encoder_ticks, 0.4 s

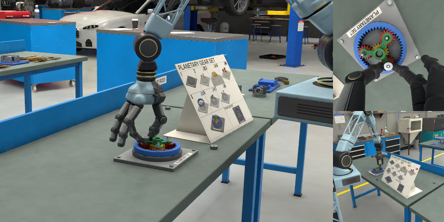R joints -28 36 8 114 -10 30 -21, 553 339 927, 1 1 -100, 44 90 1, 18, tips 0 -22 176, 30 94 176, 0 19 178, -30 94 176. Torso joints 566. Camera -345 1546 1351, 55 -81 -22, -82 -57 3
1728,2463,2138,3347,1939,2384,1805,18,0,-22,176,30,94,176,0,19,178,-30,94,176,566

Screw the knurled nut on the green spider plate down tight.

1741,2463,2158,3348,1918,2387,1755,22,0,-25,175,30,97,174,0,22,177,-30,97,175,566
